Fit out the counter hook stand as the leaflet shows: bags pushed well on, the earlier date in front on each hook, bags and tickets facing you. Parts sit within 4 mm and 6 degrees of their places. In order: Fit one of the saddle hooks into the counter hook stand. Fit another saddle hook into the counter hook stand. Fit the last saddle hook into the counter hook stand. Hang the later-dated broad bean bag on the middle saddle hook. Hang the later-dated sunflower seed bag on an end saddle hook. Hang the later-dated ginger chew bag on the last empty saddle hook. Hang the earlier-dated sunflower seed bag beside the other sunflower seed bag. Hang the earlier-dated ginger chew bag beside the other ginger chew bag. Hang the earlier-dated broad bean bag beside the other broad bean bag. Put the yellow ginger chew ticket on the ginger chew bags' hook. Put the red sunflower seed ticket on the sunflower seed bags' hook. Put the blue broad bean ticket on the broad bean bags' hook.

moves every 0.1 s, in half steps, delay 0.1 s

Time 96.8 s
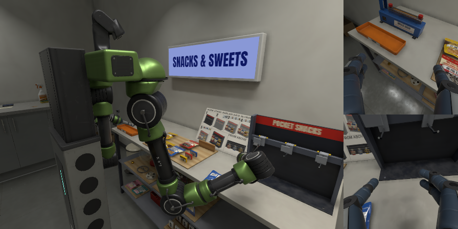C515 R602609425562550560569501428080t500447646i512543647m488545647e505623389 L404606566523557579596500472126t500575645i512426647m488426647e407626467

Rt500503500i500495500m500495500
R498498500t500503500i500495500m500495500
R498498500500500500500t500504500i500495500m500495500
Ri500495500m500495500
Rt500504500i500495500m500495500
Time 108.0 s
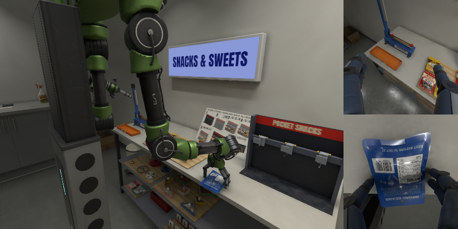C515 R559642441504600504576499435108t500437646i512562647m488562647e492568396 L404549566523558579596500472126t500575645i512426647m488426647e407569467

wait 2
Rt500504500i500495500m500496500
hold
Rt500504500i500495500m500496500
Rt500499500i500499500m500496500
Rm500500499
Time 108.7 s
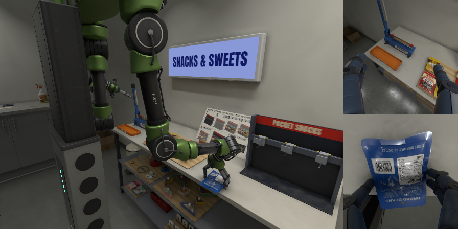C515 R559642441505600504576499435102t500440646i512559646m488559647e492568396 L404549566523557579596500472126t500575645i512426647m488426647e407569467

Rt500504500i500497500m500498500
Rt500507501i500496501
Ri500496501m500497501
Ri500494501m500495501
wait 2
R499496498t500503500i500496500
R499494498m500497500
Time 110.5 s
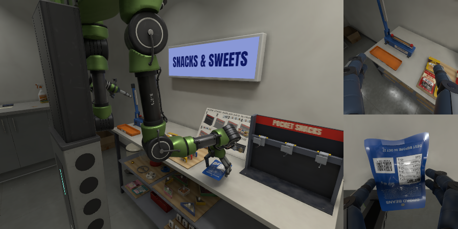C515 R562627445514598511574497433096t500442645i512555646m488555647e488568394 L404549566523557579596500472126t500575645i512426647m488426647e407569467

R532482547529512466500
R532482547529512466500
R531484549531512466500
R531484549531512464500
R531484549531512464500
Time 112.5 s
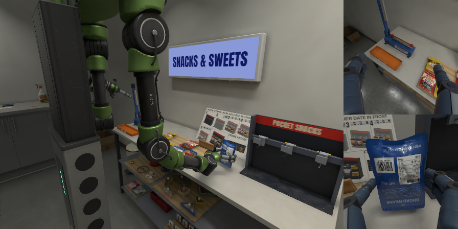C515 R583624477585511552552500415093t500444646i512554647m488554647e484569393 L404549566523558579596500472126t500575645i512426647m488426647e407569467

R501528494513502479500
R499526494
R494520492
R486512488
R482508488
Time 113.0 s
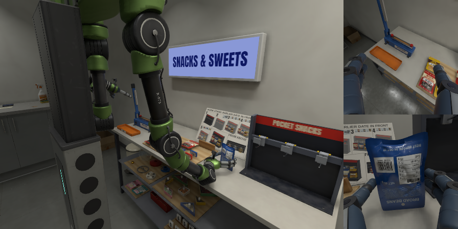C515 R583629477586497552552500414093t500444646i512554647m488554647e495567400 L404549567523558579596500472126t500575645i512426647m488426647e407569467

R479506487
R481504487
R479504487
R481504487
R481504487
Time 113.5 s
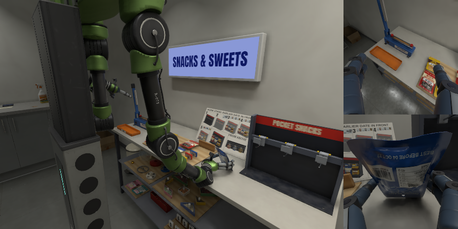C515 R579630474586497552552500414090t500445646i512552647m488554647e492568399 L404549566523558579596500472126t500575645i512426647m488426647e407569467

R486502490500500498500
hold
hold
hold
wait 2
Rt500499500i500501500m500501500
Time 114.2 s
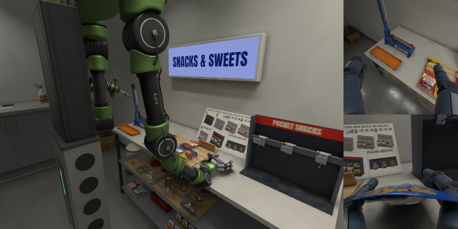C515 R577631473586496552552500414090t500445646i512552647m488554647e491568398 L404549566523558579596500472126t500575645i512426647m488426647e407569467

Rt500497500i500503500m500503500
Rt500496500i500504500m500504500
Rt500495500i500505500m500505500
Rt500487500i500515500m500512500
Rt500488500i500517499m500512500
Ri500511499m500508499
Rt500497499i500503499
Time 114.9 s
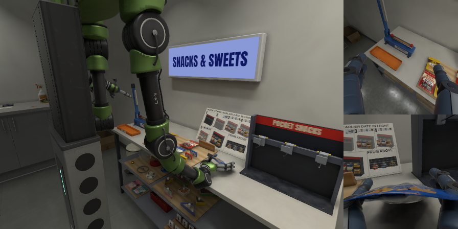C515 R577631473586497552552500414118t500432646i512567647m488567648e491568398 L404549566523558579596500472126t500575645i512426647m488426647e407569467

hold
Ri500499500
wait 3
R486496490
R473492483
R464490477
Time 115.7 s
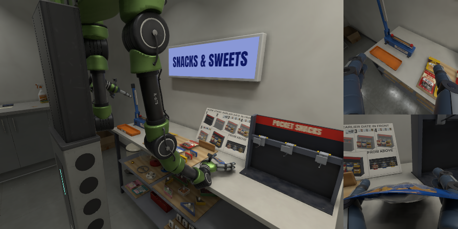C515 R577631473586497552552500414124t500429645i512570647m488570647e490568397 L404549567523558579596500472126t500575645i512426647m488426647e407569467

R461488476
R459488476
R459488476
R457484473
R456480471
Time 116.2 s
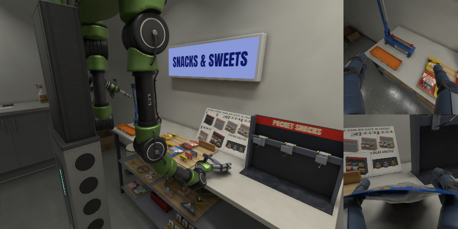C515 R569629468586497552552500414124t500429645i512570647m488570647e480569391 L404549566523557579596500472126t500575645i512426647m488426647e407569467

R452474470
R450470469500500500500
R452466470497500503500
R457466473496500507500
R466466479493500513500
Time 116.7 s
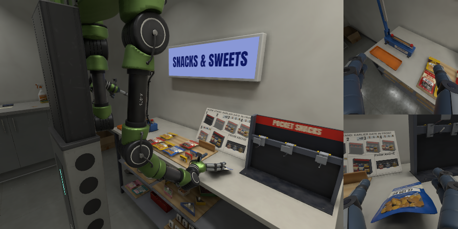C515 R560624462586498552552500414124t500429645i512570647m488570647e468567382 L404549566523557579596500472126t500575645i512426647m488426647e407569467

R475466484489500520500
R484464490483500527500
R491462494480500532500
R497460497479500536500
R500460498476500539500
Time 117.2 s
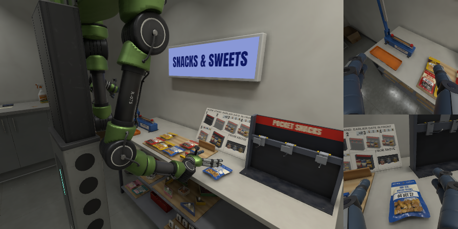C515 R554617460584515552552500415124t500429645i512570647m488570647e456564374 L404549566523557579596500472126t500575645i512426647m488426647e407569467

R503462497476502539500
R503464495476502539500
R503476495483502529500
hold
hold
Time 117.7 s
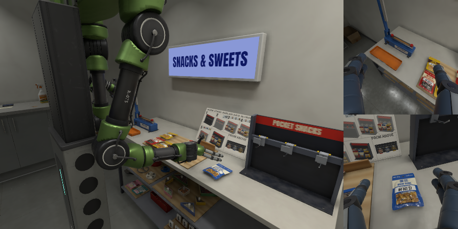C515 R554610460576544547552500415124t500429645i512570647m488570647e452562372 L404549566523557579596500472126t500575645i512426647m488426647e407569467

hold
hold
hold
R505502503493500513500t500506500i500495500m500495500
R513506505484498525500
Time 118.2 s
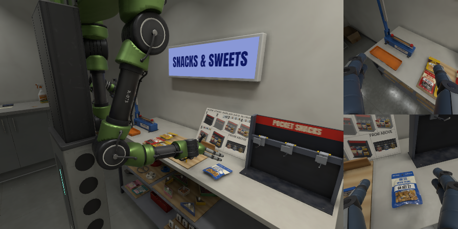C515 R555610459575547546552500415124t500429645i512570647m488570647e452562372 L404549566523557579596500472126t500575645i512426647m488426647e407569467

R520510509477498534500i500495500m500496500
R525512508475498537500t500503501m500498501
R525512508474500539500t500501500i500499500m500499500
R525512508474500541500
R525512508472498540500t500499500
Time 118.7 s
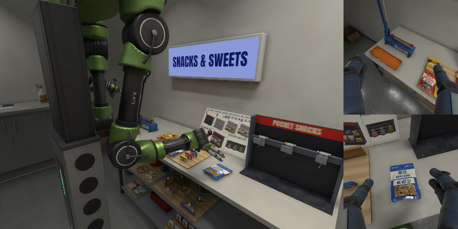C515 R558613461561570538553499415111t500436646i512564647m488564647e460565378 L404549566523557579596500472126t500575645i512426647m488426647e407569467

R525512508472498540500t500499500
R525512508474498539500
R524510510474498539500
R524510510474498539500
R524510510474498539500
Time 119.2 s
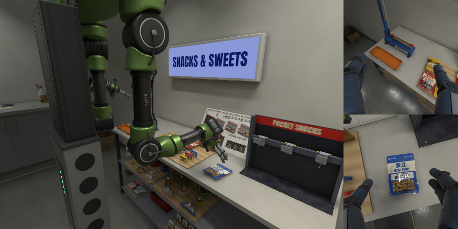C515 R563616463538590523555499416111t500435646i512564647m488564647e476568388 L404549566523557579596500472126t500575645i512426647m488426647e407569467

R524512510474498539500
R524512510474498539500
R524512510474498539500
R522514510474498539500
R520522509477498534500
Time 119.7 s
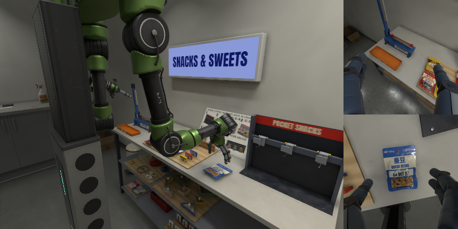C515 R567620465511599506556499417111t500435646i512564647m488564647e496567400 L404549566523557579596500472126t500575645i512426647m488426647e407569467

R517536506481498528500
R509556504
R504568501494500509500
R498556500
R499532498
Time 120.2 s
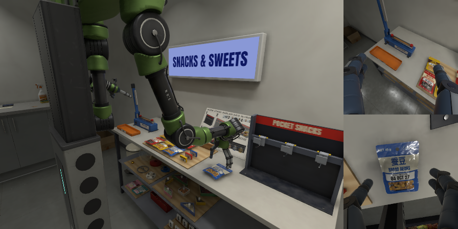C515 R570630466495600496557499418111t500435646i512564647m488564647e509563409 L404549566523558579596500472126t500575645i512426647m488426647e407569467

hold
hold
hold
R491514494502498500500
R484530490t500503500i500498500m500498500
R482540489t500502500
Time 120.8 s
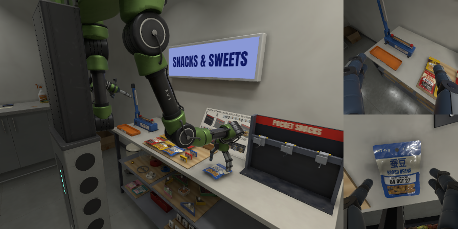C515 R570633466495600496557499418111t500435646i512564647m488564647e510563409 L404549566523558579596500472126t500575645i512426647m488426647e407569467

R487540493t500503500i500498500
R491538494t500500499i500499500
R495536497t500499500
R497526497t500499500
hold
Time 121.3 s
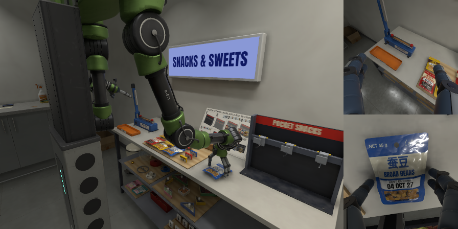C515 R567641465495600496558500419107t500437645i512561647m488562647e509563409 L404549566523557579596500472126t500575645i512426647m488426647e407569467

Ri500501500
hold
hold
Rt500504500i500496500m500497500
Rt500505500i500495500m500496500
